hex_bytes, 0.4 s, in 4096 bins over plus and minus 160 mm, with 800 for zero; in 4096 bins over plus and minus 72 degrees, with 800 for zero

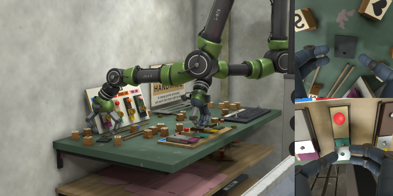R 203 380 1647, 1 100 -1, 55 1 83, 19, tips 0 -19 129, 12 17 131, -12 17 131. L -179 401 1658, 2 100 -1, -97 2 26, 52, tips 0 35 132, 12 -34 133, -12 -33 134. Base. Camera 435, 0 16 99, 100 1 0

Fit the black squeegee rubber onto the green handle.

80F80C8C27FD8037F6F7D8008008008008008008008008007FE8078F5800800800A5D8007CB7D180083D7D78008327D6800800800
